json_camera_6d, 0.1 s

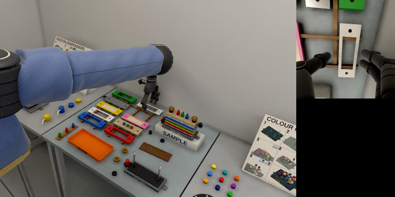R 7 37 1548, -7 82 57, 54 -45 71, 75, tips 0 -50 177, 15 48 178, -15 48 178. Base. Camera 948, 7 -82 -56
{"arm": {"position": [0.007, 0.037, 1.548], "rotation": [-0.841, -0.358, 0.407, 0.537, -0.454, 0.711], "gripper": 0.075, "thumb": [0.000, -0.050, 0.177], "index": [0.015, 0.048, 0.178], "middle": [-0.015, 0.048, 0.178]}, "base": [0.000, 0.000, 0.000]}

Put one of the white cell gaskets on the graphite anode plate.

{"arm": {"position": [0.005, 0.051, 1.557], "rotation": [-0.840, -0.360, 0.405, 0.538, -0.461, 0.706], "gripper": 0.076, "thumb": [0.000, -0.049, 0.177], "index": [0.015, 0.048, 0.178], "middle": [-0.015, 0.049, 0.178]}, "base": [0.000, 0.000, 0.000]}
